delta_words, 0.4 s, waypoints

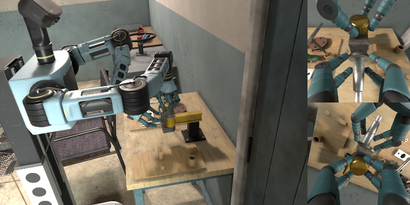R 22 528 939, 3 100 0, -59 2 81, 22, tips 19 -20 130, 19 18 130, -19 19 131, -19 -17 130. L -43 588 929, 78 61 14, 16 2 -99, 45, tips 18 31 132, 19 -30 131, -19 -21 129, -19 22 130. Base. Camera 715, -4 47 88, 100 9 0

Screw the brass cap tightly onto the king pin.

R up 24 near 2 cw 1 open 26t500489500i500514500m500514500r500484500 L left 10 up 28 near 1 tipaway 1 tipleft 1 open 2t500501500i500499500m500493501r500509502 B500500500
